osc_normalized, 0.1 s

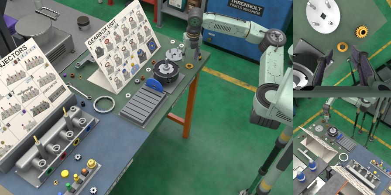R 672 -239 66, 0 0 -100, -76 -64 0, 54. Base. Camera 232 869 1143, 35 -54 -77, -85 -53 -1

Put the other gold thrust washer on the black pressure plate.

[0.000, 0.000, -0.044, 0.000, 0.000, 0.000, 0.10, 0.000, 0.000, 0.000]
